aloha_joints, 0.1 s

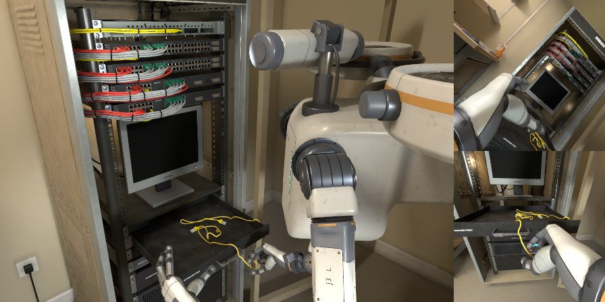R joints -35 14 -47 75 85 80 -3, 170 -162 -7, 71 1 -70, 35 -87 35, 11, tips 15 29 124, 15 67 125, 6 43 73, -10 40 65, -21 39 59. L joints -6 35 -26 81 -16 61 119, 336 75 216, -12 -99 10, -93 7 -37, 96, tips 15 12 123, 21 -106 124, 4 -106 125, -13 -107 122, -28 -104 102. Torso joints 599. Camera 209 699 765, 5 -93 -38, -100 -6 0
[-0.108, 0.610, -0.462, 1.419, -0.281, 1.073, 2.073, 1.00, 0.015, 0.012, 0.123, 0.021, -0.106, 0.124, 0.004, -0.106, 0.125, -0.013, -0.107, 0.122, -0.028, -0.104, 0.102, -0.609, 0.238, -0.816, 1.307, 1.486, 1.402, -0.044, 0.12, 0.015, 0.029, 0.124, 0.015, 0.067, 0.125, 0.006, 0.043, 0.073, -0.010, 0.040, 0.065, -0.021, 0.039, 0.059, 0.599]

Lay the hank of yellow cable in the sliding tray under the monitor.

[-0.108, 0.610, -0.462, 1.418, -0.281, 1.073, 2.073, 1.00, 0.015, 0.012, 0.123, 0.021, -0.106, 0.124, 0.004, -0.106, 0.125, -0.013, -0.107, 0.122, -0.028, -0.104, 0.102, -0.596, 0.232, -0.812, 1.295, 1.491, 1.392, -0.044, 0.17, 0.015, 0.024, 0.125, 0.015, 0.068, 0.125, 0.006, 0.043, 0.074, -0.010, 0.040, 0.066, -0.022, 0.039, 0.060, 0.599]
